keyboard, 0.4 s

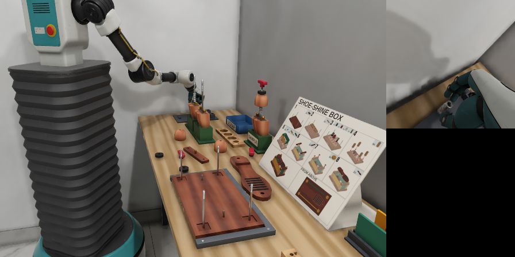R 1 479 1792, -13 98 12, 71 0 70, 27, tips 15 26 124, 24 68 126, 7 68 126, -10 40 66, -22 39 59. Base. Camera 536, 0 33 94, 100 1 0

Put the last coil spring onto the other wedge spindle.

> f1 x12 thumb 0 6 0 index 0 -6 0 middle 0 -6 0
